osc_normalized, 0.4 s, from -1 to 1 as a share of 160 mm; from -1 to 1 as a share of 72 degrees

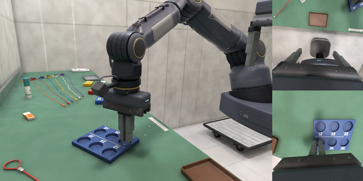R 613 -98 34, 0 0 -100, 58 -82 0, 6. L 366 91 232, 0 0 -100, 0 -100 0, 110. Camera 774 302 274, -41 -87 -26, -91 42 1

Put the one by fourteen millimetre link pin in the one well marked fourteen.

[0.000, -0.003, 0.003, 0.001, 0.002, 0.595, 0.85, 0.001, -0.002, 0.000, 0.000, 0.000, 0.000, -1.00]
